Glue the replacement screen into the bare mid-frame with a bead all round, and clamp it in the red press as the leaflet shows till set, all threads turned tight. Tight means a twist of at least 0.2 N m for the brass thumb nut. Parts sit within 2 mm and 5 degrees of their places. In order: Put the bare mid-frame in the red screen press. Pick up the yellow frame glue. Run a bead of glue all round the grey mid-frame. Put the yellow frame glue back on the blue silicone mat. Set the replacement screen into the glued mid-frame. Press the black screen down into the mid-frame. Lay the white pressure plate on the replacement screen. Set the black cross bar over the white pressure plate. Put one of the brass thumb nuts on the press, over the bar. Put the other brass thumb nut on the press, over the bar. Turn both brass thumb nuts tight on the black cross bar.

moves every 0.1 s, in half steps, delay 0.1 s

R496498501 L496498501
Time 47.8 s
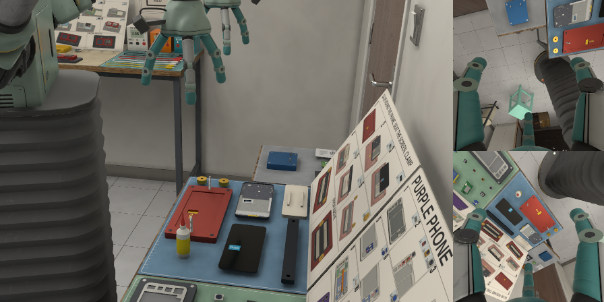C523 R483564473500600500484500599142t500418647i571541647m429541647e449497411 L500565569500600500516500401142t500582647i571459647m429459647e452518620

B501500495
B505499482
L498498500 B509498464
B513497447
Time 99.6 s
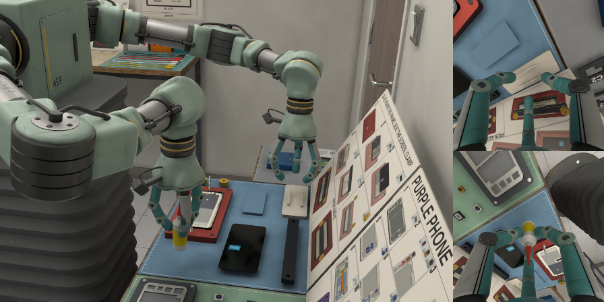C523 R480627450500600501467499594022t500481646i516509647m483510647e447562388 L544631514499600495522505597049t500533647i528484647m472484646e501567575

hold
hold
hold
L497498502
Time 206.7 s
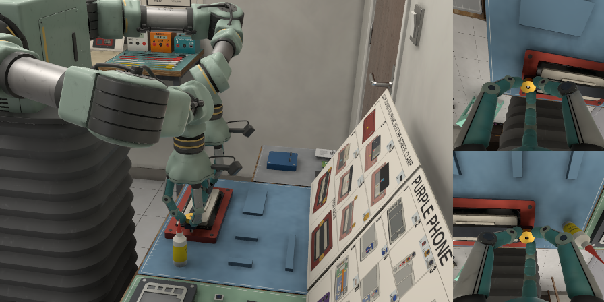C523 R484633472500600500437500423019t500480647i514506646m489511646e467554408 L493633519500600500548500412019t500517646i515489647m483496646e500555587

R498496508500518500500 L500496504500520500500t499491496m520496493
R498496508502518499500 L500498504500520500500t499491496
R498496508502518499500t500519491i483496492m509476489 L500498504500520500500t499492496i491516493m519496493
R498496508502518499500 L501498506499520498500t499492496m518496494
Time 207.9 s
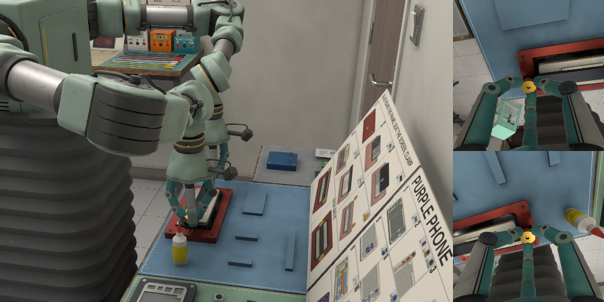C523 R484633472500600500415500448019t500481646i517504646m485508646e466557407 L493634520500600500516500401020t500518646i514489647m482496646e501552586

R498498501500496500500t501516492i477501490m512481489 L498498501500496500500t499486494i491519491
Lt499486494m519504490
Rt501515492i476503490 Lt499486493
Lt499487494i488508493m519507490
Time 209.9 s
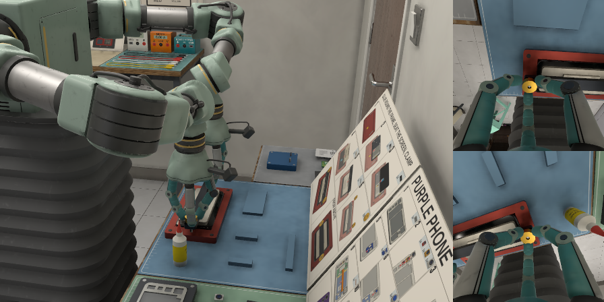C523 R484633472500600499414500449019t500482646i516506647m485509647e466557407 L493634520500600500538500408025t500520647i518490647m483489647e500554587

L498498501500528500500t500491495i488506493m512507493
L498498501499534498500t500484492i480511488m520512487
L498496501499534498500t500481490i477514485m524514484
L497494499499534498500i479514486
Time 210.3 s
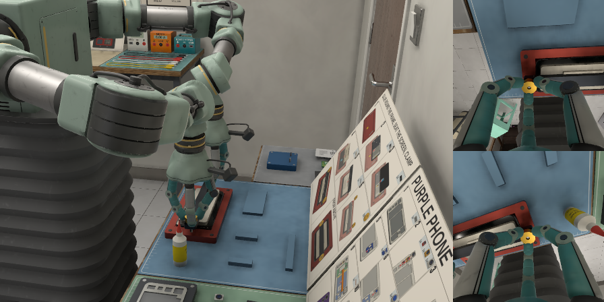C523 R484633472500600499414500449019t500482646i516506647m485509647e466557407 L493634520500600500526500403019t500518645i513490645m484492645e501553586

L497494499500532500500t500484492i484513489m521511487
L497494499500534500500t500482491i482516487m524511485
L496494500500534500500t500480489i480518485m527512483
L496494500500534500500t500479489i480519484m528511482
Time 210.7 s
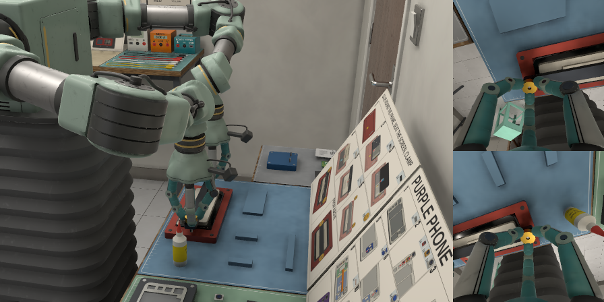C523 R484633472500600499414500449019t500482646i516506647m485509647e466557407 L494634520500600500510500400019t500518645i512489645m483493645e501552586

L496494500500532500500m529511482
L496494500500528500500i482520484m530510481
L496494500500522500500
L494494501500516500500i483521484m531508481
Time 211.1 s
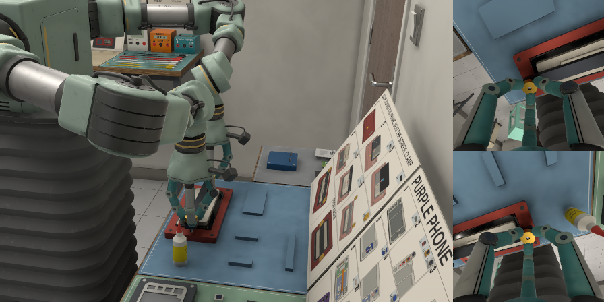C523 R484633472500600499414500449019t500482646i516506647m485509647e466557407 L494634520500600500495500400019t500518645i511489645m482495646e501550586

L494496501500514500500
L494496501500512500500i483522484m532507481
R497498502500500500500 L497498502500498500500i482517485m532507481
hold
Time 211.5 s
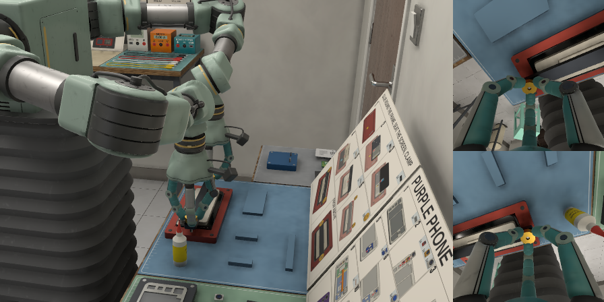C523 R484633472500600500414500449019t500482646i516506647m485509647e466557407 L494634520500600499488499401018t500517645i513494644m482494646e501550585

hold
hold
Lt499480489i480514486m532507481
Rt501508496i487500495m509491495 Lt500489494i488508493m518506491
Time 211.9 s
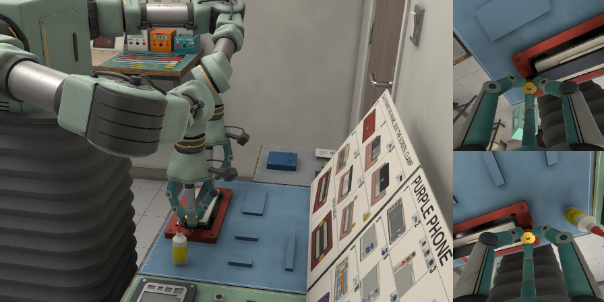C523 R484633472500600500414500449019t500482646i516506647m485509647e466557407 L494634520500600499492499400018t500517645i514495644m483493646e501550585

Rt500501500i499500500m501499500 Lt500499500i499501500m502501500
Rt500499500i501501500m499500500 Lt500501500i501500500m499500500
Rt500497500i501502500m497501500 Lt500502500i502499500m499498500
R497498499t500497500i502503500m496501500 Lt500503499i503499499m498497499
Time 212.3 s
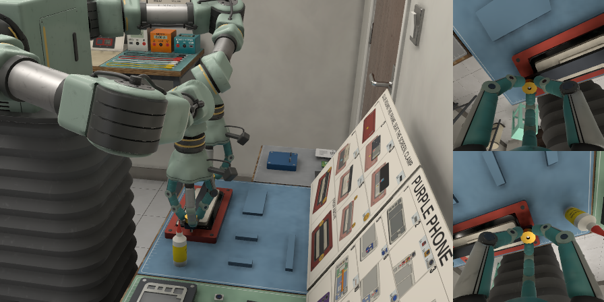C523 R484633473500600500414500449023t500480647i519505647m484510647e466557407 L494634520500600499492499400022t500519646i515493645m480493646e501550586

Rt500493500i506506500m493503500 Lt500507500i507496501m495495500
Rt500491500i509509499m491505500 Lt500510500i509493501m493494500
Rt500493500i506507500 Lt500508501i508494502m495495501
Ri503504500 Li505495501
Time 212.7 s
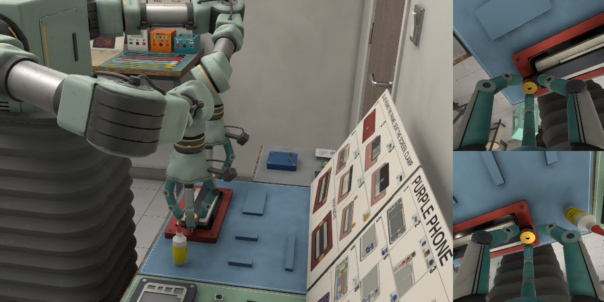C523 R484633472500600500414500449039t500472647i525512647m476513647e466557407 L494634520500600500491500400038t500528646i522489645m475488646e501550586

Lt500501501
R498494501 L498494501
R498488501 L498488501m500499500
R497474499 L498474501
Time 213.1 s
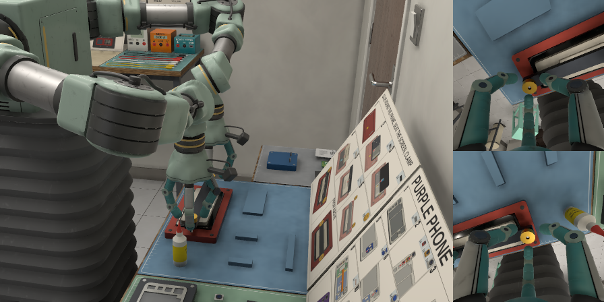C523 R484633472500600500414500449044t500470647i526515647m474515647e466557407 L494634520500600499491499400044t500530647i526485646m474486647e501550586

R496454498500496500500 L498456504500498500500
R495430491500492500500 L498432508500492500500
R490406483500484500500 L497410515500486500500
R484390468500470500500 L497392531500472500500
